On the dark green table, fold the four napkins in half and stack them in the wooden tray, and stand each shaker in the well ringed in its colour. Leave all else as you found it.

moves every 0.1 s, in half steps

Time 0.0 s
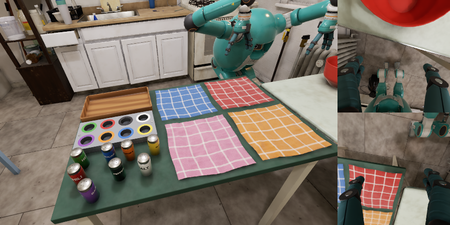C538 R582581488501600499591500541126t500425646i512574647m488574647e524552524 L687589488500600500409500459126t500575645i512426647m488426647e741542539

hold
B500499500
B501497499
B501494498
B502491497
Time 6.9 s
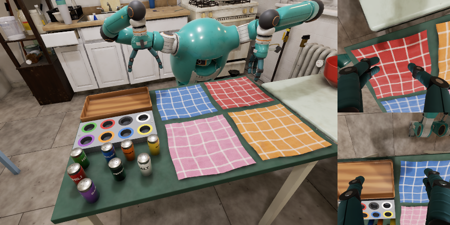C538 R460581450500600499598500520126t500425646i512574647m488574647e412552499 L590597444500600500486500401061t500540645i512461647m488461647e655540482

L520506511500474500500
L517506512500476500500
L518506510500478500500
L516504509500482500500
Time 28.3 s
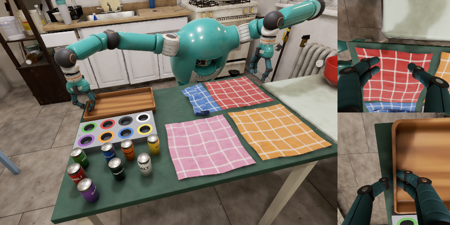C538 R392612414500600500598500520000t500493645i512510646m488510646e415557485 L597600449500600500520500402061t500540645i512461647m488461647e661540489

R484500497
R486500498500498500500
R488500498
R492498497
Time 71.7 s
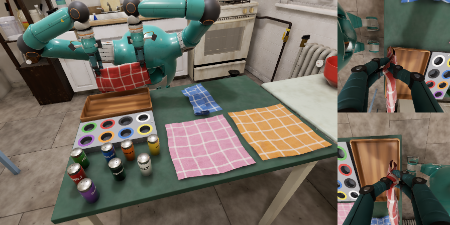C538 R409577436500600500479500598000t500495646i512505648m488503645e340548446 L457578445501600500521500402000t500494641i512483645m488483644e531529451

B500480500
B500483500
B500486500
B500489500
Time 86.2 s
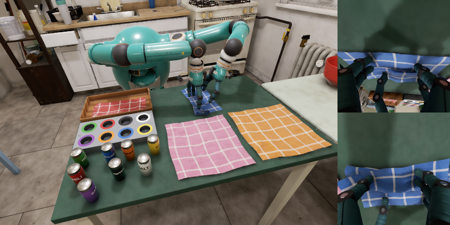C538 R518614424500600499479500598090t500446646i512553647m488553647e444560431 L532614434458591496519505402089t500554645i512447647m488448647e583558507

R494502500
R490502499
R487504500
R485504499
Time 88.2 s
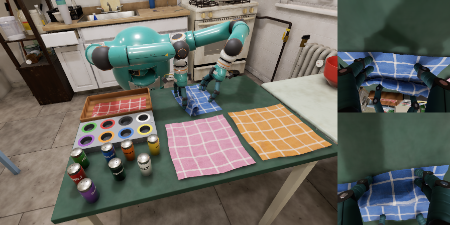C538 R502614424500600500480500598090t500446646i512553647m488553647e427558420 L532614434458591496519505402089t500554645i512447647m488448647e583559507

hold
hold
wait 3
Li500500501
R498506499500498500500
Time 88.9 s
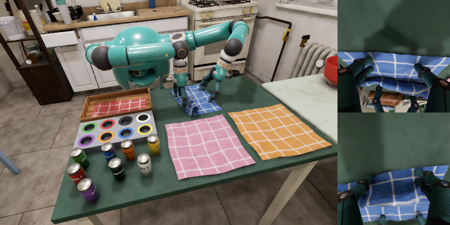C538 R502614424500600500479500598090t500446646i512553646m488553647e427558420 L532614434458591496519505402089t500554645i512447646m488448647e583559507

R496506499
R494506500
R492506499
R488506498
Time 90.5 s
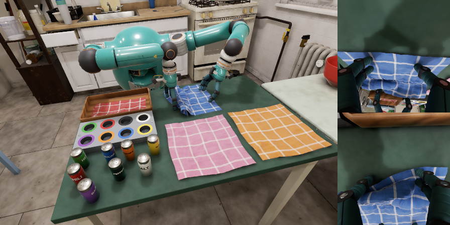C538 R490614424500600500479500598091t500446646i512554647m488553647e416558415 L532614434458591496519505402089t500554645i512447646m488448647e583559507

R481506500
R481506500
R479506499
R482506498i500499500e485494495
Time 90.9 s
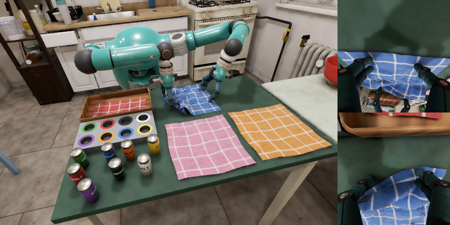C538 R487614424500600501479499598091t500446646i512554647m488553647e412558414 L532614434458591496519505402089t500554645i512447646m488448647e583559507

R482506498
R482506498i500499500
R484506499
R485506499
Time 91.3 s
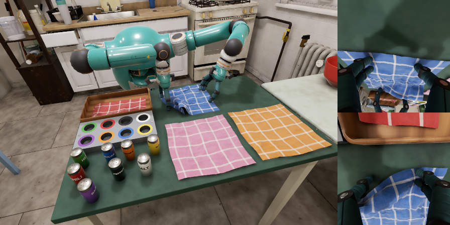C538 R484614424500600501479500598090t500446646i512553647m488553647e409557413 L532614434458591496519505402089t500554645i512447646m488448647e583558507

R485504499
R487504500 Li500500501
R489504501
R492506499
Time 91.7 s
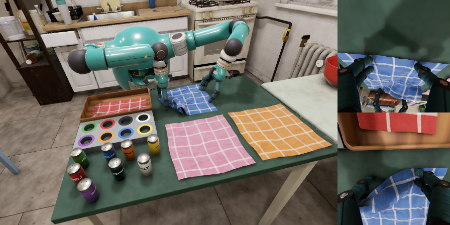C538 R481614424500600500479500598090t500446646i512553647m488553647e407557413 L532614434458591496519505402089t500554645i512447647m488448647e583558507

R494506498
hold
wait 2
R498502499494498500500
R500500500490494499500
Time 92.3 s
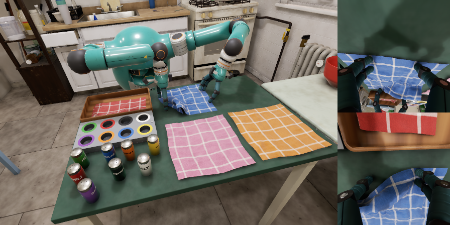C538 R481614424501600500479501598090t500446646i512553647m488553647e407557413 L532614434458591496519505402089t500554645i512447647m488448647e583558507

R503500503490488499500
R505500504490482499500 Li500499500
R508502503492476499500m500501500
R509504503496472499500
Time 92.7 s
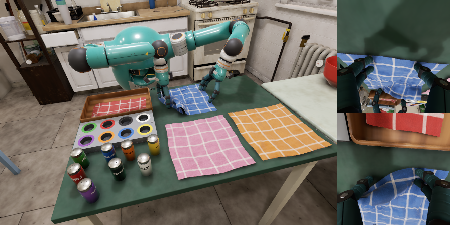C538 R482613424502600494470507595090t500446646i512554647m488552647e408556413 L532614434458591496519505402089t500554645i512447647m488448647e583558507

R509504503498472499500
R509504503498472499500e508498503
R509506505498472499500i500498500
R509506505499476502500i500497500m500502500
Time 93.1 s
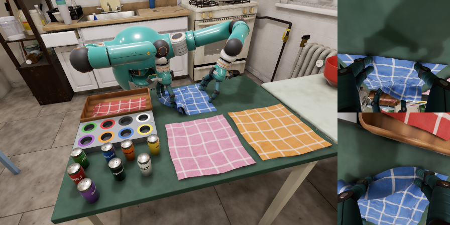C538 R485613426504600494450507586091t500446646i512555646m488552647e409556414 L532614434458591496519505402089t500554645i512447647m488448647e583558507

R506506502501482503500i500496501
R504506501503488503500
R502508501505492504500m500504500
R503508499505496504500
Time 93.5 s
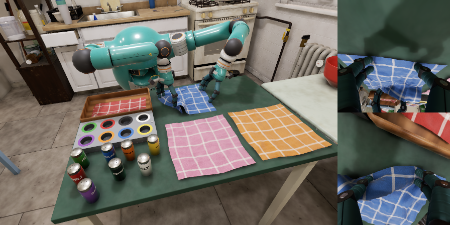C538 R486614426502600497441503581090t500446646i512554647m488552647e411557414 L532614434458591496519505402089t500554645i512447647m488448647e583558507

R501508498505498504500i500497500
R501508498505500504500
R499506497503502503500
R497506497499504502500m500501500
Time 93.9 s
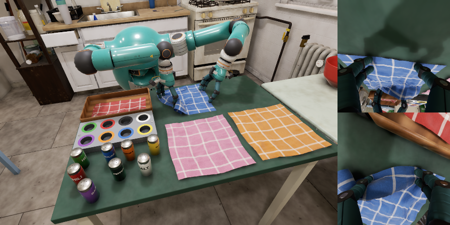C538 R486614426500600501442499581090t500446645i512552647m488554647e412558414 L532614434458591496519505402089t500554645i512447647m488448647e583558507

R497506497499506502500i500501500m500499500
R495506496500508500500
R493506496502512501500i500502500
R493506496501514503500t500501500
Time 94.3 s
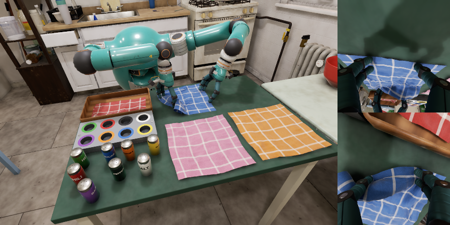C538 R486614426500600501446499584090t500445645i512551647m488554647e411558414 L532614434458591496519505402089t500554645i512447647m488448647e583558507

R493506496499516502500m500499500
R491506495499516502500
R493506496502514501500i500502500
R493506496502514501500
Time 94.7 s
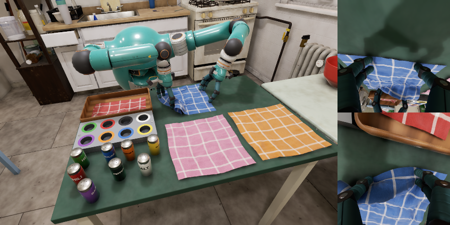C538 R484614425500600501455499590090t500446645i512552647m488554647e410558413 L532614434458591496519505402089t500554645i512447647m488448647e583558507

R491506495499514502500i500503500
R491506495499516502500
R492506497501516503500 Li500500501
R492506497502514501500e494494498 Li500500501
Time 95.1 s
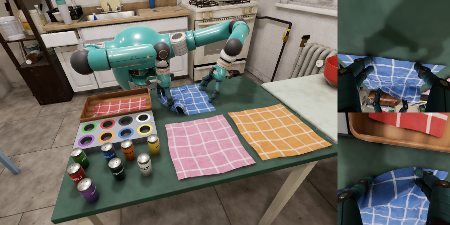C538 R483614424500600501465499594090t500446645i512553647m488553647e409558413 L532614434458591496519505402089t500554645i512447647m488448647e583558507

R491506497500514500500t500501501 Li500500501
R491506497499516502500i500502500 Li500500499
R492506497501514503500
R492506497502514501500
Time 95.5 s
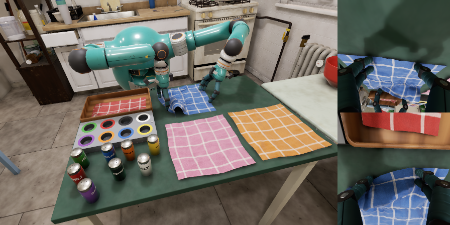C538 R482614424500600500475500597091t500446646i512554647m488553647e408557413 L532614434458591496519505402089t500554645i512447646m488448647e583558507

R492506497502514501500i500501500
R492506497501512503500t500501500 Li500500501
Lt500501500
hold
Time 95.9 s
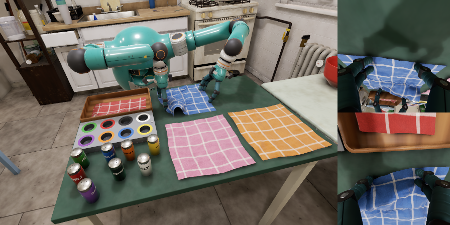C538 R481614424500600500482500598091t500446646i512554647m488553647e407556413 L532614434458591496519504402090t500554645i512447646m488448647e583558507

Ri500499500 Li500500501
hold
L500504500i500500501
R496504499t500501500 L500500500
R496500499502500501500 L500498500
R496498501500498500500 L500494500
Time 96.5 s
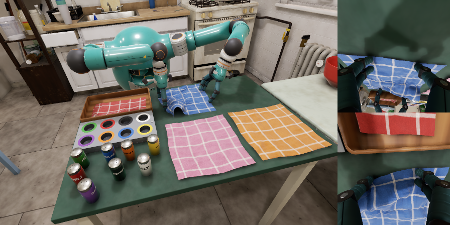C538 R480614423500600501482499598090t500446646i512554647m488553647e406556413 L532614434458591496519504402090t500554645i512447647m488448647e583558507

R497494501 L500490500
R500488500500498500500 L500488500499500497500
R500488500500496500500t500499500 L498488499500500494500
R498488499 L496490501500500487500i500500499
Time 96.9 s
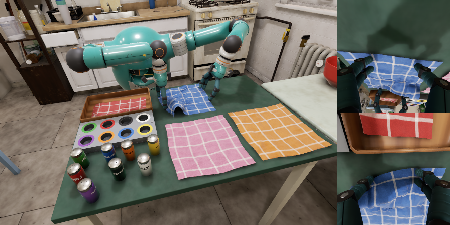C538 R480612423500600500480500598090t500446646i512554647m488553647e406556413 L532612434460592495519504402090t500554645i512447647m488448647e583558507

R500486500 L491490503502498480500
R502486501 L488492504504498476500
R501488503 L486492504502500475500
R501488503 L486494504502500475500
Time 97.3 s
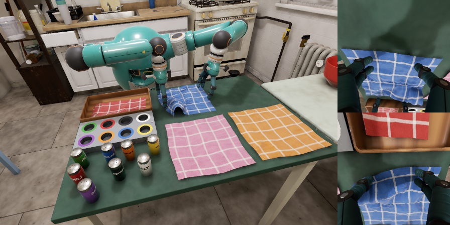C538 R480609424500600500479500598091t500446646i512554647m488553647e406554413 L530610435479598497520501402090t500554645i512447646m488448647e582558502

R502486501 L489498503502498475500
R502488501 L491500501502498480500e493492470
R503488503498500499500 L493502502503500484500
R503490503 L493504502502500486500
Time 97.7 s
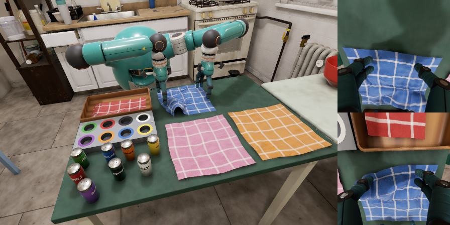C538 R481606424500600499479501598091t500446646i512554647m488553647e406553414 L528610436493600498521500402090t500554645i512447646m488448647e581557495

R503492503 L495506503502500488500
R504492501 L496506501501500490500
R502494501 L497506501502500494500
L500504500501500496500
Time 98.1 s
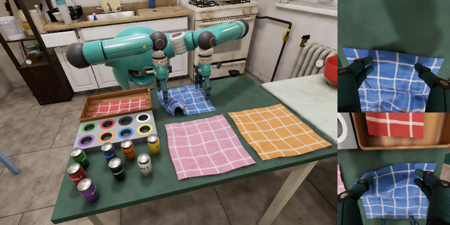C538 R481605424500600499479501598091t500446646i512554647m488553647e407552414 L528611436500600499521499402090t500554645i512447646m488448647e580557491

hold
R500500500 L500500500
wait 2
L498502499
L498506499
L498510499
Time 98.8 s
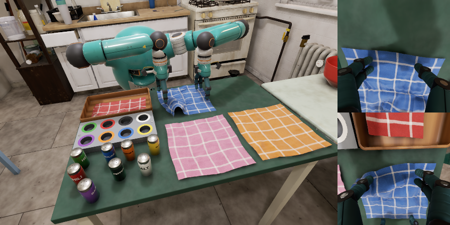C538 R481605425500600499479501598091t500446646i512554647m488553647e407552414 L528611436500600499521499402090t500554645i512447646m488448647e579557490

L496512499
L496512501
L496512501
L498510499
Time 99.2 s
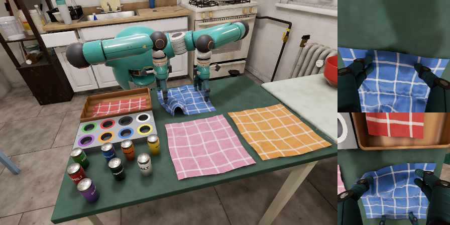C538 R481605425500600499479501598091t500446646i512554647m488553647e407552414 L527614436500600499521499402090t500554645i512447646m488448647e579558490

L498508499
hold
hold
R504500501 L502504501
R506500500 L506504502m500499500
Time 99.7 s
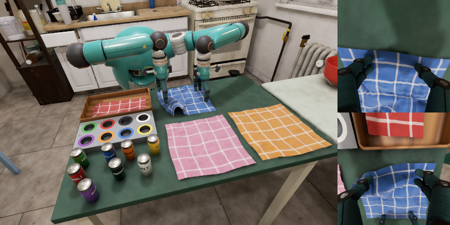C538 R482605425500600499479501598091t500446646i512554647m488553647e407552414 L527615436500600500521500402090t500554645i512447646m488447646e579558489

R508500501 L510504501i500500501
R510502501 L512504502
R514502502 L514504502
R514502502 L516504503
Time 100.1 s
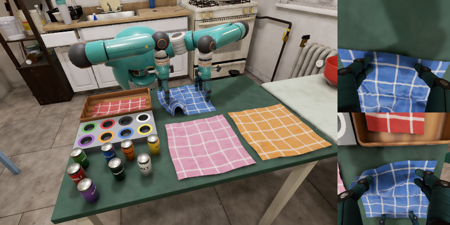C538 R483605425500600499479501598091t500446646i512554647m488553647e410552415 L528615436500600500522500402091t500554645i512446647m488446646e580558491

R516502503e513492506 L518504504
R516502503e517496506 L520504504i500502500
R516502503e515498505 L520504504
R518502504e517498506 L520504504
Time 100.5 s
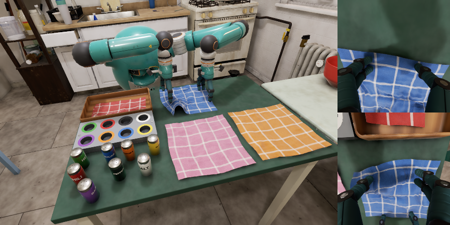C538 R487605426500600499479501598091t500446646i512554647m488553647e413551416 L532615437500600500522500402091t500554645i512446646m488446646e581558494

R518502504e515500505 L520504504i500502501m500501500
R518502504e515500505 L520504504i500502501
R516504503e518506504 L520504504
R516502503e513502504 L520504504
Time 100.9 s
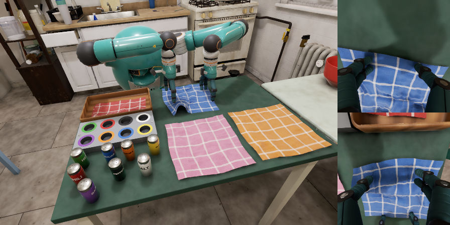C538 R490606426500600499479501598091t500446646i512554647m488553647e416552417 L535615438500600500522500402091t500554645i512447647m488447646e581558497

R516502503e515502505 L518504502
R514502502 L518504504
R512502502 L516504503
R512500502 L514504502
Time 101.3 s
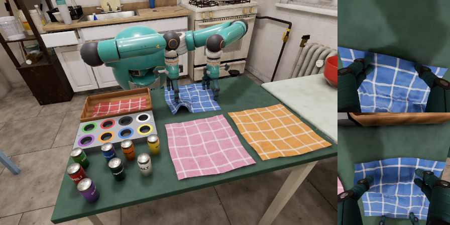C538 R493606427500600499479501598091t500446646i512554647m488553647e419552418 L538615438500600500522500402091t500554645i512447647m488447646e582558499

R510500501 L512504502
R508502503 L512504502
R504502501
hold
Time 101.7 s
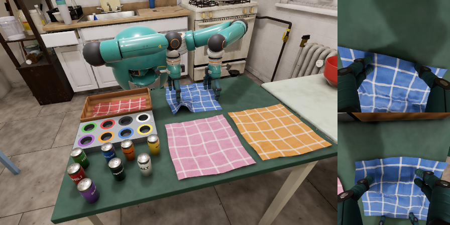C538 R495606428500600499479501598091t500446646i512554647m488553647e421552418 L540615439500600500522500402091t500554645i512447647m488447646e582558501

Li500502500
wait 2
R499500504 L504502501i500503501
R496502507500502500500 L502498501
R492504510 L502494501
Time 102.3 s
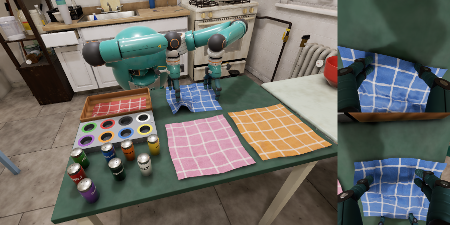C538 R495607429501600499480501598091t500446646i512554647m488553647e420552418 L540615439500600500522500402090t500555645i512448647m488447646e582558501

R490506511499504502500 L500492500
R489506513499504502500 L500492500500504500500i500499499
R492506512500504500500 L498494499500506500500i500498499
R492510510500506500500 L494496498500510500500
